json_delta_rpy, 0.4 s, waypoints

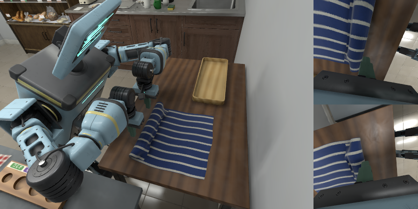R 393 -90 84, 1 0 -100, -100 1 -1, 0. L 393 89 84, 0 1 -100, -100 1 0, 0. Base. Camera 699 -502 705, -29 67 -68, 94 33 -8

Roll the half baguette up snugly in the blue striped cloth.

{"right": {"position": {"x": -13.2, "y": 0.2, "z": -56.0}, "rotation": {"roll": -0.1, "pitch": 0.1, "yaw": 0.1}}, "left": {"position": {"x": -12.1, "y": 0.3, "z": -55.6}, "rotation": {"roll": 0.0, "pitch": 0.1, "yaw": -0.1}}}
